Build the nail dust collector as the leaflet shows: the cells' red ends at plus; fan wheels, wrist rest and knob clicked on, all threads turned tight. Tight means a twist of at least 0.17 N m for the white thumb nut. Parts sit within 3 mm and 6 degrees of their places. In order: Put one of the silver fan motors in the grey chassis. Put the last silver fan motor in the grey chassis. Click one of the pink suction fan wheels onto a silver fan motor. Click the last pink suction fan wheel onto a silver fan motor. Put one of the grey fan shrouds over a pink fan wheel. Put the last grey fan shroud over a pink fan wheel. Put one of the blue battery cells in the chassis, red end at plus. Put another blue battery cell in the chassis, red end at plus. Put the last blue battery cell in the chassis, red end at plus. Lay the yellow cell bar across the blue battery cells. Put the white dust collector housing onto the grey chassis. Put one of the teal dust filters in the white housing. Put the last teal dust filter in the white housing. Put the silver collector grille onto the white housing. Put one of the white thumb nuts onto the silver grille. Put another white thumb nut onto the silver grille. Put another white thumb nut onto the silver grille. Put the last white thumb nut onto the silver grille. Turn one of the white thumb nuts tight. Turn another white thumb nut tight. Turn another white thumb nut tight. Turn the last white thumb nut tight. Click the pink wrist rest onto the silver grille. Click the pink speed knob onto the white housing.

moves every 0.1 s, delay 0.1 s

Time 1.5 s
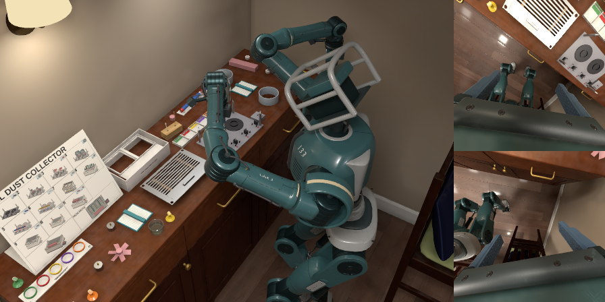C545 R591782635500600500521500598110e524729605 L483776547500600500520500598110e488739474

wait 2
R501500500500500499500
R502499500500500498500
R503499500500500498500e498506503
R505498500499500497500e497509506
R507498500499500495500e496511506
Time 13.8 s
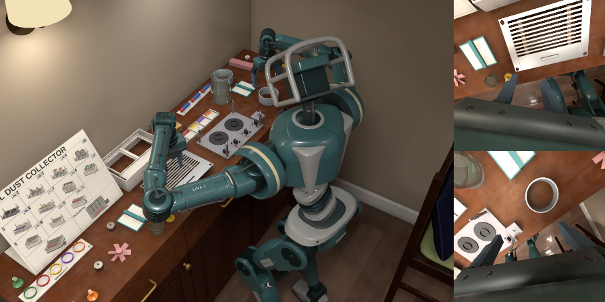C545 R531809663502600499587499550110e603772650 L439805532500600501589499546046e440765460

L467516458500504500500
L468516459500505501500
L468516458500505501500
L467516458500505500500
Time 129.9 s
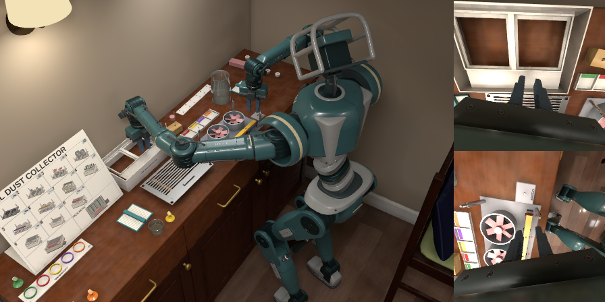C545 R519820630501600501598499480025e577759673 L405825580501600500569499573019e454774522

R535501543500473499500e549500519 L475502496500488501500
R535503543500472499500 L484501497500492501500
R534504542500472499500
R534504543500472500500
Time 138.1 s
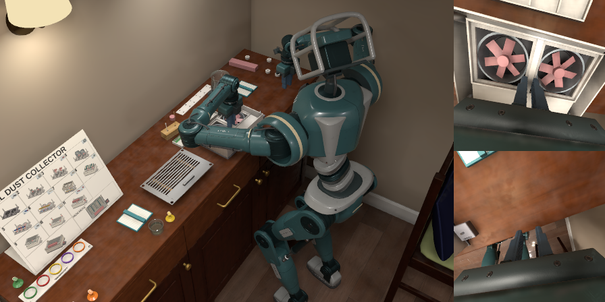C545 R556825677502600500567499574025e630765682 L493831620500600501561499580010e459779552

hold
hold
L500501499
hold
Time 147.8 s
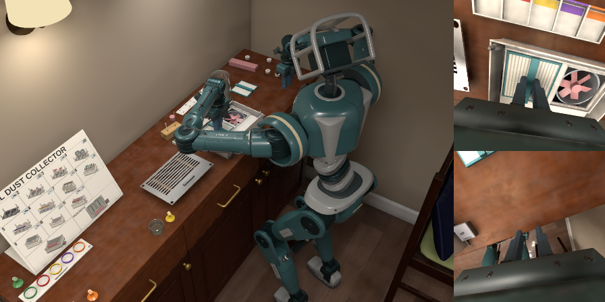C545 R556825677502600500567499574025e630765682 L479829614499600500560501580013e456777542

hold
L500502500499500501510
L500502500499500501509
hold
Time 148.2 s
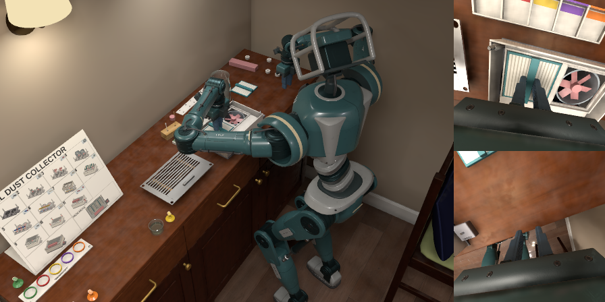C545 R556825677502600500567499574025e630765682 L479829614499600500560501580019e456777542

L500501500
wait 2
R503500504500501500503 L500495500
R506499508500504500500 L500487500500500499500
R512498516500508500500 L500475500501500499500
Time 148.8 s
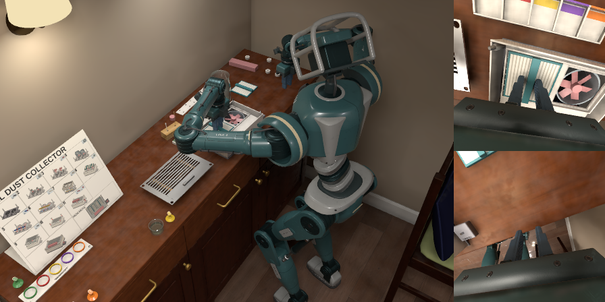C545 R556825677502600500568499574026e631765682 L479828614499600499560501580022e456777542

R518497523500510500500 L500468500
R520497526500511500500 L501471500
R519497525500512499500 L501481500
R515498519500509499500 L500491500
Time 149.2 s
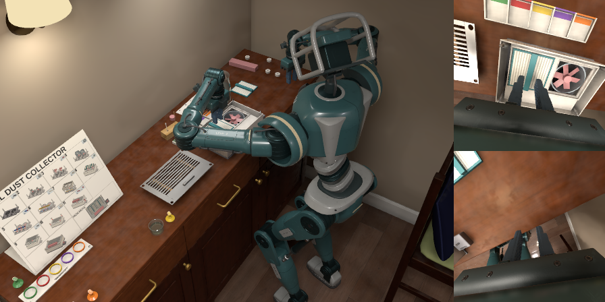C545 R563824686502600500577499564028e638766680 L479817614500600500560500580022e456773542

R509499512500505500500
R504500505
R501500501500501500500 L499500500501500500500
R500500500
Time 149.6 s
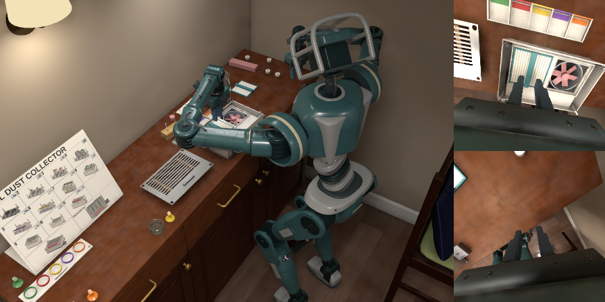C545 R567824692502600499583499556028e641766679 L479814614500600500560500580022e456772543

hold
B500500501
B500498507
B499494518
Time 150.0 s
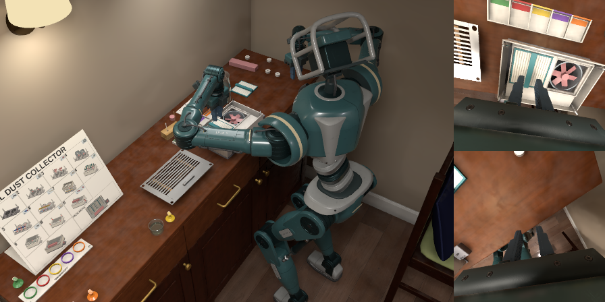C545 R567824692502600499583499556028e641766679 L479814614500600501560499580022e456772542

B499490531
B499486543
B499483554
B498480563
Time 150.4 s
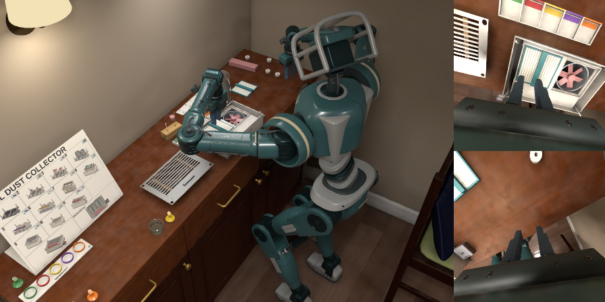C545 R559824692502600500578498563028e633766686 L477814607500600501553499585022e460772534

B498478569
B498476573
B499476575
B499476575
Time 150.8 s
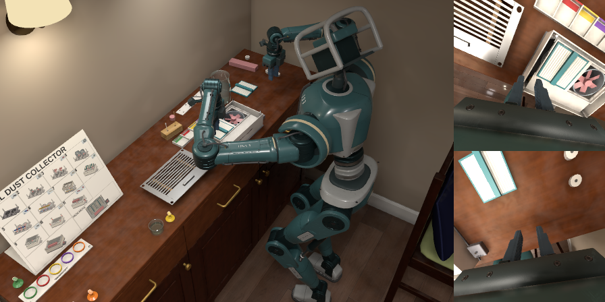C545 R539823691502600500563498577028e613766700 L477814591500600501535499594022e475772516

B499477573
B498479568
B498481560
B499484551
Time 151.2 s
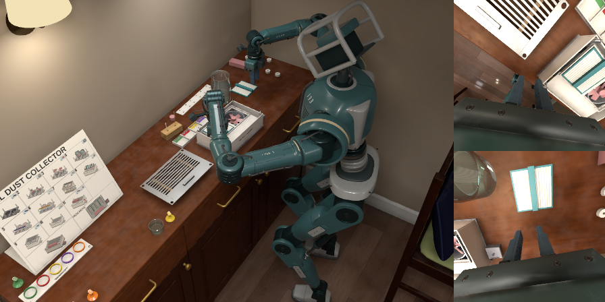C545 R518824685502600501545498589028e588766710 L480814573499600501513499599022e495772500

B499487541
B499491529
L500500500 B499495516
hold
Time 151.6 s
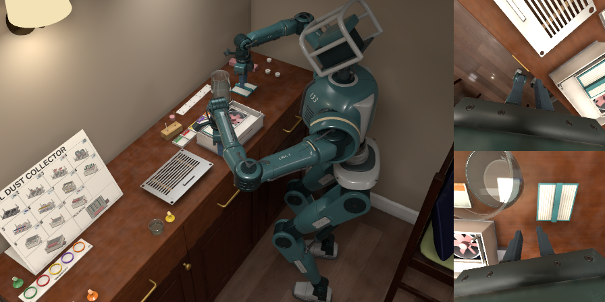C545 R507824679502600501533498594028e573766713 L483814564499600501500499600022e507772493

hold
R500501505500502500500 B500500500
R501501512500504500500
R503502523500508500500
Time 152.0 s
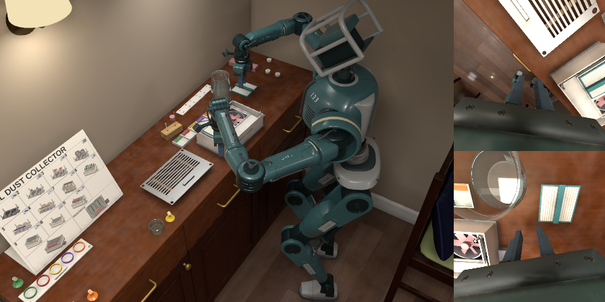C545 R506824679502600501533498594028e572766714 L483814563499600501499499600022e508772492

R504504533500511500500
R504510537500513500500
R503517534500512500500
R502525524501509500500
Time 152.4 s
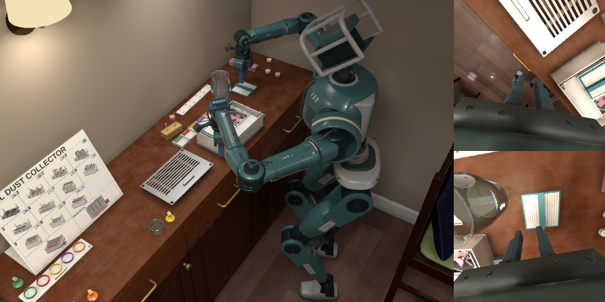C545 R507826692502600500547499588028e578768715 L483814563499600501499499600022e508772492

R502529515501505500500
R501524508500502500500
R500515503500501501500
R500507500
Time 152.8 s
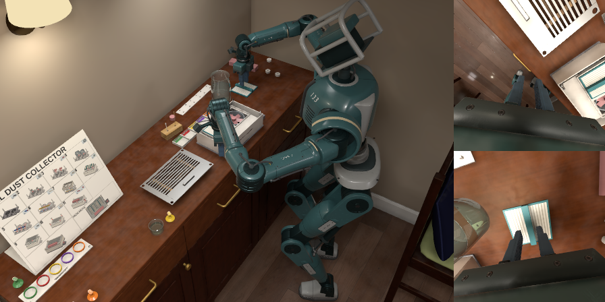C545 R508837699503600500555498584028e580771716 L483814563499600501499499600022e508772492

hold
R500500500
hold
R500501500
R500504500
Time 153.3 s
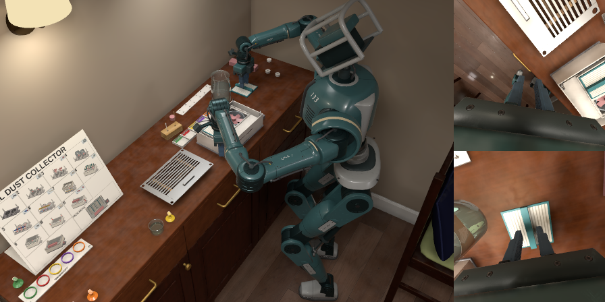C545 R508839699502600501555499584028e580771716 L483814563499600501499499600022e508772492

R500507500500500499500
R500510500
R500510499
R500507500
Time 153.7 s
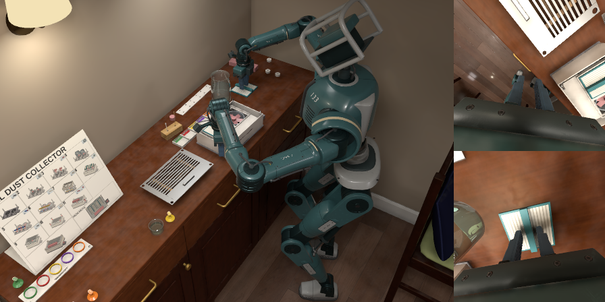C545 R508842699503600501555498584028e579772716 L483814563499600501499499600022e508772492

hold
R500500500
R500500500500500500472
hold
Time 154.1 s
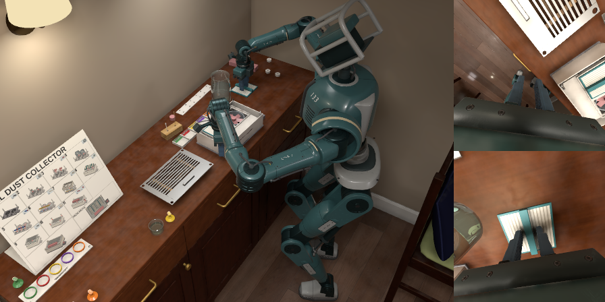C545 R508843699503600501555498584025e579772716 L483814563499600501499499600022e508772492

R500500500
hold
hold
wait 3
R500494500
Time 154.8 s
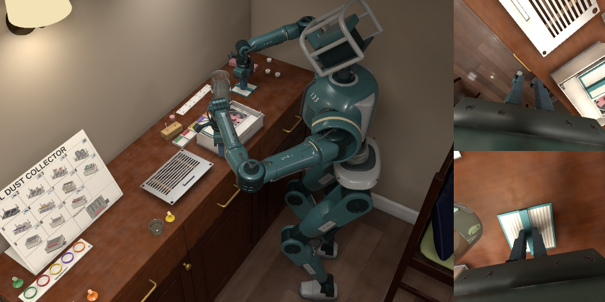C545 R508843699503600501555498584013e579772716 L483814563499600501499499600022e508772492

R500487499
R501478497
R503472493
R508471481500501500500e505490501 Le499500500
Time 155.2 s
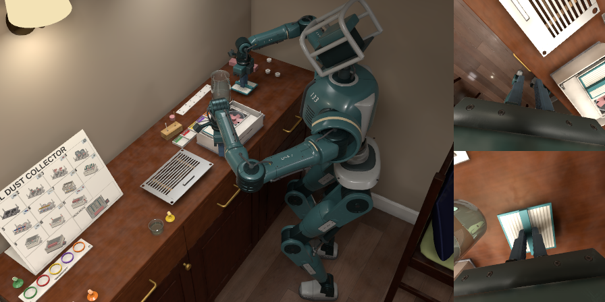C545 R508838699502600501555498583013e580771716 L483814563499600501499499600022e508772492

R512473469
R513477460500501500500
R511481455
R505484451499502499500
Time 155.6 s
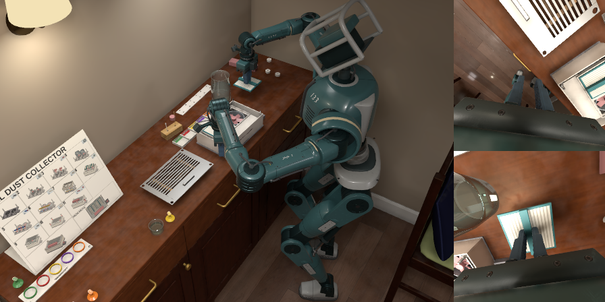C545 R513826687502600501556498583013e582768716 L483814563499600501499499600022e508772492

R498486451499502499500
R490487452500501500500
R483488453500501500500
R477489455e457490480
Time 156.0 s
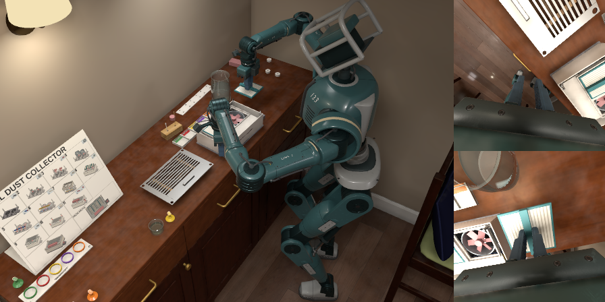C545 R511819664502600502558497581013e566765711 L483814563499600501499499600022e508772492

R474490456499501500500e457489476
R473493456e459491473
R475496457
R481501462
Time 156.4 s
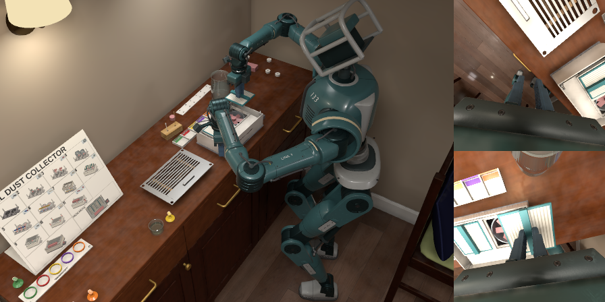C545 R502816647502600502559497581013e552761703 L483814563499600501499499600022e508772492

R488508469
R494518482
R498524493
R500522499
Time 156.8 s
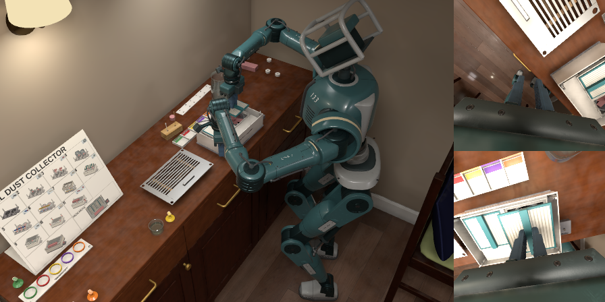C545 R496819634502600502559497581013e541762694 L483814563499600501499499600022e508772492

R500515500
R500508500
hold
hold
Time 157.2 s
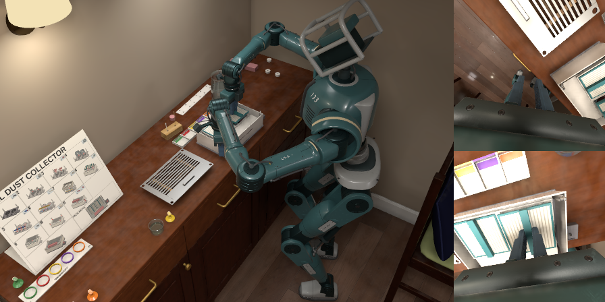C545 R496826634502600501559498581013e541766694 L483814563499600501499499600022e508772492

hold
R500502501
R501505501501501500500
R501506501
R500506500
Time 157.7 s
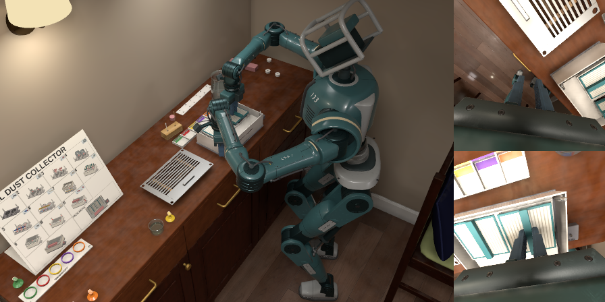C545 R496827634502600502560498580013e541766694 L483814563499600501499499600022e508772492

R500506500
R500506500
hold
hold
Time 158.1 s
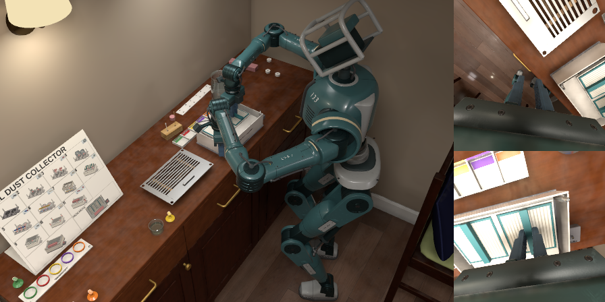C545 R496830634502600502560497580013e540767694 L483814563499600501499499600022e508772492

R500502500500500500510
R500502500500500500509
hold
hold
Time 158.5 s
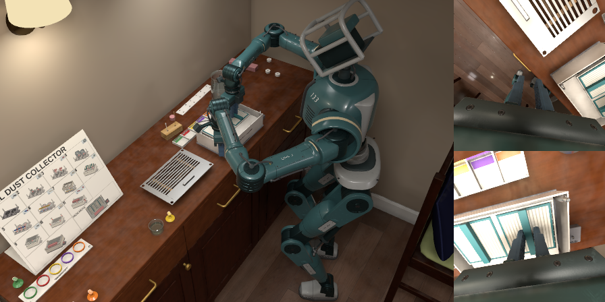C545 R496830634502600502560498580021e540767694 L483814563499600501499499600022e508772492

hold
hold
R500495499 L497502499500506500503
R500488500 L493504497500513500500
R501482505 L487507494500524500500
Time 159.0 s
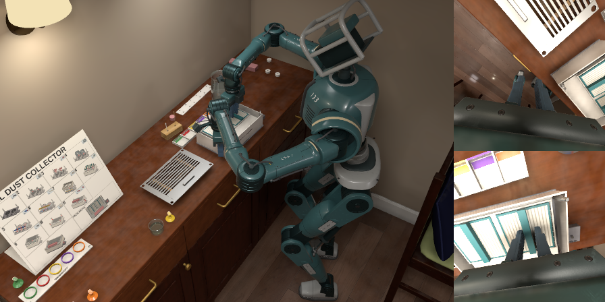C545 R496829634502600502560498580022e540767694 L482815563499600501505499600025e508772492

R505481513500501500500 L482511493500534500500
R510485527500503500500e520491518 L479513492500541500500
R514490539500505500500e530493525 L477514491500545500500
R517495547500505500500 L476514490500547500500
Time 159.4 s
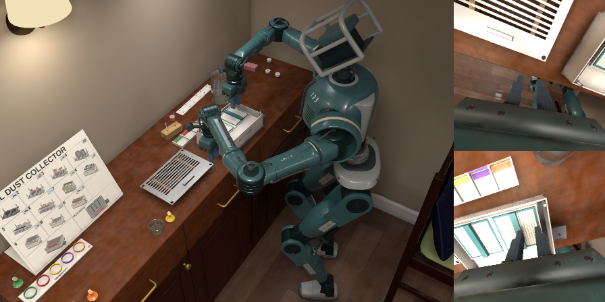C545 R500821645501600502563498578022e549763701 L473821559500600501562499578025e508774492

R518498550500505499500 L476514490500547501500e499501502
R518499552500505500500 L476514490500547501500
R519501551500505500500 L476514490500547501500
R519502550500506500500 L477515491499546500500
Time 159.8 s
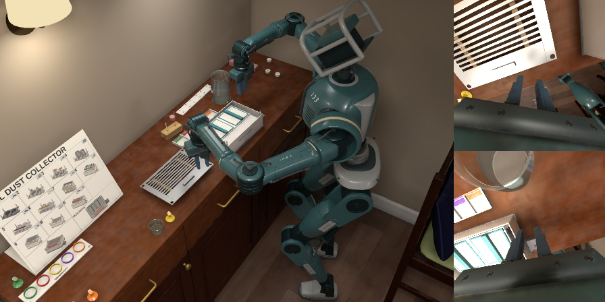C545 R508821667502600501569498573022e568765712 L463827555500600501598500519025e508776494

R518502551501506499500 L476514490499546501500
R519503552501505499500 L477513491500544501500
R519503551500505500500 L480512491500539500500
R518504551500506500500 L486509494500529501500e498498504
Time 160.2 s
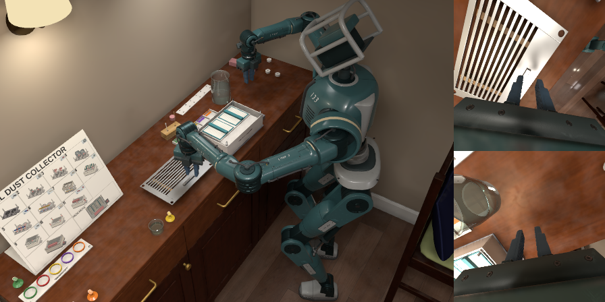C545 R515821686502600501574498567022e581767716 L454832551500600500593500463025e507777496

R518504551501506500500 L491505496500518501500e499497502
R519504551501505500500 L495501498500509501500
R519504551500505500500 L499500500500503500500
R519504551500506500500
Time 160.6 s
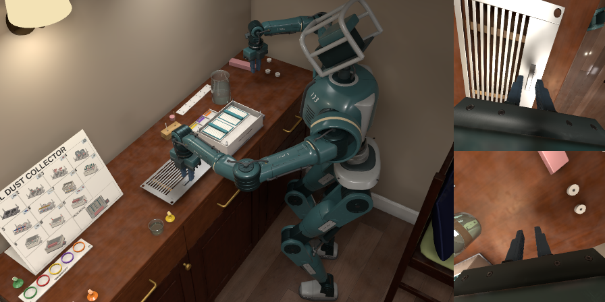C545 R523823708502600501579498561022e595769718 L450834550500600500581500442025e506777498

R518503550501506500500
R518504551501505500500
R518504551501505500500
R519503551500506500500
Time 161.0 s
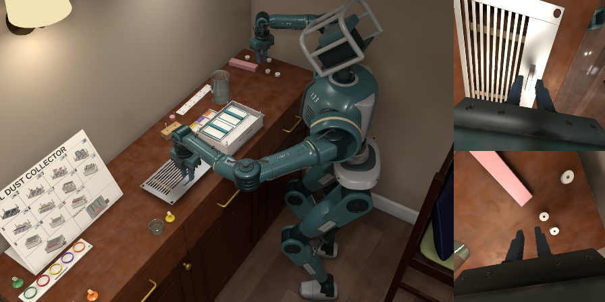C545 R530825730502600500584498554022e604770717 L451834550500600500581500442025e506777498

R518503550500506500500
R517504547501505500500
R515503542501504500500
R510502530501503500500
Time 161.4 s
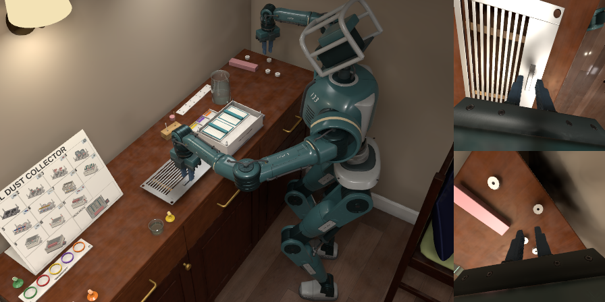C545 R538826751502600500588498547022e605770717 L451834550500600500581500442025e506777498

R506501518501502500500
R502500508
hold
hold
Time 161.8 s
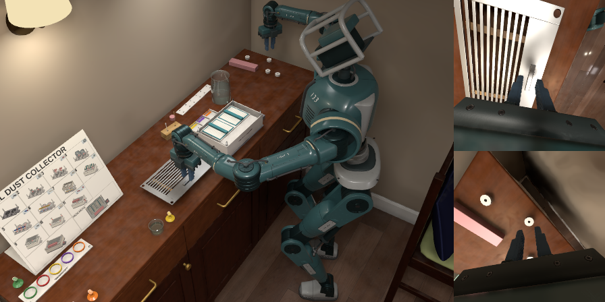C545 R540827758502600500589498545022e603770717 L451834550500600500581500442025e506777498

hold
L500504500
L500508500
L500510500
